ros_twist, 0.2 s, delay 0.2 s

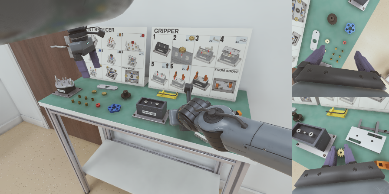R 450 -83 20, 67 36 -65, 48 -88 0, 26. L 458 291 169, 4 -13 -99, -97 -24 -1, 94. Base. Camera -35 -183 415, 77 36 -52, 39 -92 -5

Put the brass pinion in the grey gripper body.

right_twist: {linear: {x: 0.001, y: 0.016, z: 0.080}, angular: {x: 0.00, y: 0.00, z: 0.02}}
right_gripper: {position: 0.000}
left_twist: {linear: {x: 0.000, y: 0.000, z: 0.000}, angular: {x: 0.00, y: 0.00, z: 0.00}}
left_gripper: {position: 0.094}
cmd_vel: {linear: {x: 0.000, y: 0.000}, angular: {z: 0.00}}
